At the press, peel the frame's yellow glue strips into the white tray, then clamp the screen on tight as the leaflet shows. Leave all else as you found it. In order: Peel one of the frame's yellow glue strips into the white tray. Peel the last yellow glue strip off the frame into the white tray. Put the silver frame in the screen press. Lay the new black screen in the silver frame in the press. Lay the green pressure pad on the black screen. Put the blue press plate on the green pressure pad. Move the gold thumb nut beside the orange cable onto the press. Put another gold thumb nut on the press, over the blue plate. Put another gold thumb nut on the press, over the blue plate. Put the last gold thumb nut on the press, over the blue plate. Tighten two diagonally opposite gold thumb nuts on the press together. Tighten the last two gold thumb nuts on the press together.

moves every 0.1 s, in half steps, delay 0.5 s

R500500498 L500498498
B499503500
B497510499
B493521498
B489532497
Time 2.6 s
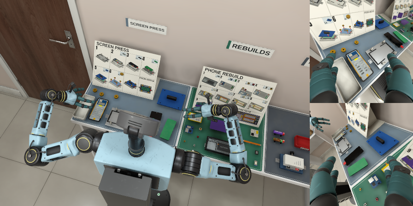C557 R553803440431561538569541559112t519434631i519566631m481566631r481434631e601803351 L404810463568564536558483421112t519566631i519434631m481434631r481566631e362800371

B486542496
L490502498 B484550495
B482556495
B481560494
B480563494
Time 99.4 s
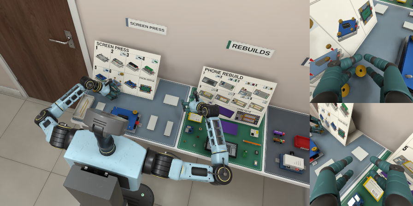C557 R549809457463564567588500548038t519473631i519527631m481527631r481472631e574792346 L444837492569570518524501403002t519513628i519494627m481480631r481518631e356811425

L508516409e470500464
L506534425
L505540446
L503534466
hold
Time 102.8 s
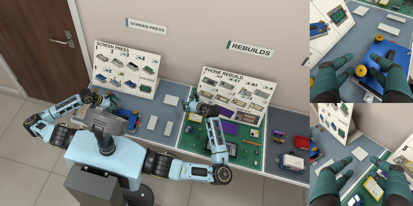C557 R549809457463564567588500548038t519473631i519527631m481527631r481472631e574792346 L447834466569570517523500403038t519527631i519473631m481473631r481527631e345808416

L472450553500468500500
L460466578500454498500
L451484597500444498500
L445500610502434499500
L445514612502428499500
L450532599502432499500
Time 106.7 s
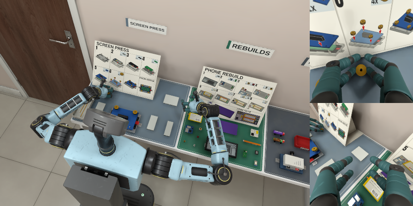C557 R549809457463564567588500548038t519473631i519527631m481527631r481472631e574792346 L429844501537569562586500448005t519513629i519492627m481481631r481518631e351814417

L532426438500538500500
L544450414500552500500
L555472396500564498500
L562486386499572498500
L566492378498576500500
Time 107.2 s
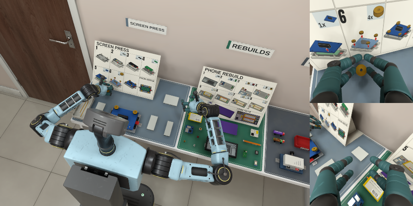C557 R549809457463564567588500548038t519473631i519527631m481527631r481472631e574792346 L430835500538569562585501447002t519513628i519494626m481481631r481518631e351812419

L569494375500578500500
L569494373500580500500
L569496373499580498500
L569494373498582500500
L567496375498580500500e558538531
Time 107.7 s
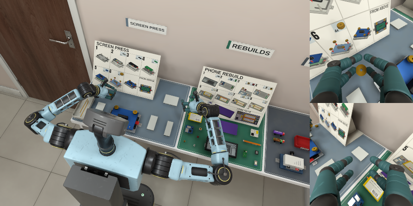C557 R549809457463564567588500548038t519473631i519527631m481527631r481472631e574792346 L440824483557569544560501420002t519512628i519494626m481481631r481518631e346806419

L564498378498578500500
L557510391498574500500
L548526409500568498500
L536538433500556498500
L524542453500544500500
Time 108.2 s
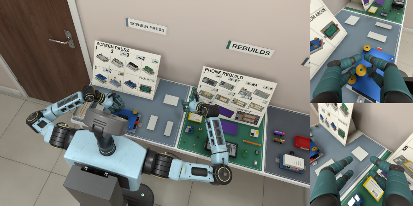C557 R549809457463564567588500548038t519473631i519527631m481527631r481472631e574792346 L454823457572569507509501400002t519512628i519494626m481481631r481518631e349807421

L513532472498528500500
L504520484
L500508492500506500500
hold
hold
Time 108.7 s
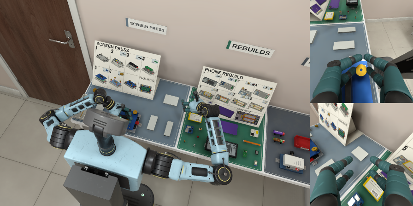C557 R549809457463564567588500548038t519473631i519527631m481527631r481472631e574792346 L466827435566569471459501409002t519512628i519494626m481481631r481518631e362814427

hold
L500500502
hold
L500502502
L500506500
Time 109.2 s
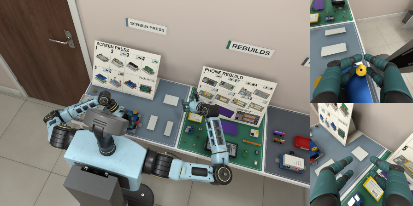C557 R549809457463564567588500548038t519473631i519527631m481527631r481472631e574792346 L468831431562569463448501415002t519512628i519494626m481481631r481518631e365816428

L500510500
L498512500
L498512500
L498512500
hold
hold
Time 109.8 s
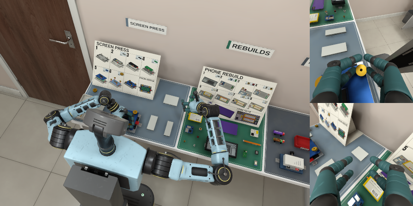C557 R549809457463564567588500548038t519473631i519527631m481527631r481472631e574792346 L468831431562569463448501415002t519512628i519494626m481481631r481518631e365816428

Lm500512496
hold
hold
Le506510493
Le514524485
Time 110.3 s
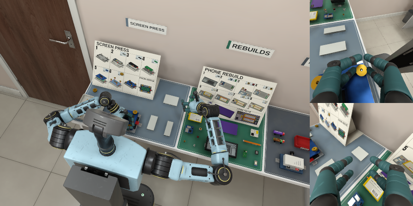C557 R549809457463564567588500548038t519473631i519527631m481527631r481472631e574792346 L468834431561569463448500415002t519512628i519494626m481482630r481519631e365817427

Le520532478
hold
hold
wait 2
Lt500501501i500499501m500510497r500487496
Lt500505502i500492503m500504499r500493498
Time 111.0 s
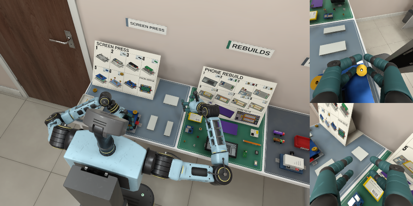C557 R549809457463564567588500548038t519473631i519527631m481527631r481472631e574792346 L468834432562569463448500415002t519512628i519494626m481482630r481520631e367820425

Lt500511502i500483504m500495500r500503499
Lt500513502i500480504m500491501r500507500
Lm500490500r500507499
Lm500493501r500506500
Lm500497500r500503500
L497500497t500501500r500501500
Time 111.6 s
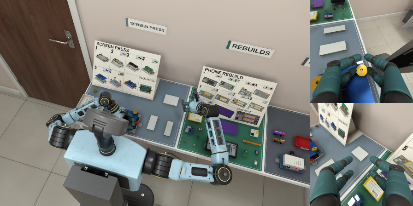C557 R549809457463564567588500548038t519473631i519527631m481527631r481472631e574792346 L468834432562569463448500415008t519515630i519491628m481482630r481520631e368821424

hold
hold
L498490500
L495468503500498500500
L487450511500492500500
L472446528500482500500e483486504
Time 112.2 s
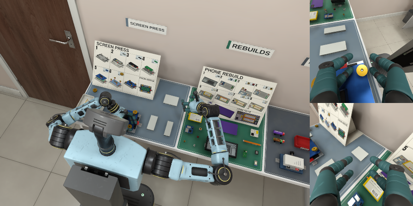C557 R549809457463564567588500548038t519473631i519527631m481527631r481472631e574792346 L468834432562569463448501415037t519527631i519473631m481473631r481528631e368821424

L457456549498470500500
L442474568499458498500
L428488583500450498500
L419496593500444498500
L413498600500440500500
L412500604500438500500
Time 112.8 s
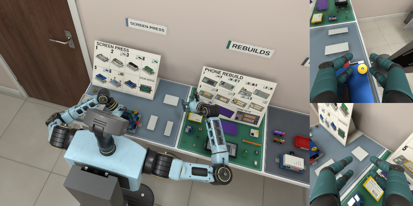C557 R549809457463564567588500548038t519473631i519527631m481527631r481472631e574792346 L467828434563570465451501413038t519527631i519473631m481473631r481528631e367819425

L411500606500436500500e444470461
L411500606500436500500e454474464
L410498605500436500500e463476468
L410498605502436500500e471478474
L410498605502436500500
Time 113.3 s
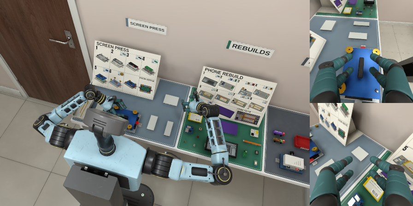C557 R549809457463564567588500548038t519473631i519527631m481527631r481472631e574792346 L452825451572569489485500401038t519527631i519473631m481473631r481528631e353814419

L411500606502436500500
L412504604502436500500
L413514600502436499500
L419524591502438499500
L433540576500442500500
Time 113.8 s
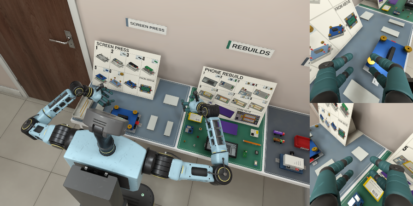C557 R549809457463564567588500548038t519473631i519527631m481527631r481472631e574792346 L434824475570569521530499405038t519527631i519473631m481473631r481528631e343808411

L448548559500452500500e519530499
L464546543502462500500
L477536527502474500500
L486522513
hold
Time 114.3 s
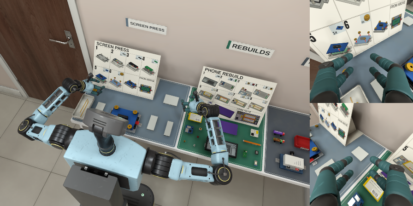C557 R549809457463564567588500548038t519473631i519527631m481527631r481472631e574792346 L415826497554568550569500427038t519527631i519473631m481473631r481528631e341806410

hold
L500500498500498500500
hold
hold
L501518496
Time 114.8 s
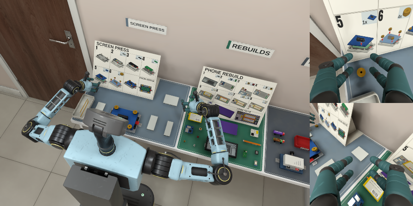C557 R549809457463564567588500548038t519473631i519527631m481527631r481472631e574792346 L407834506540568562584500446038t519527631i519473631m481473631r481528631e344811409

L501536494
L500550494
L500548494
L501532496
L501516496
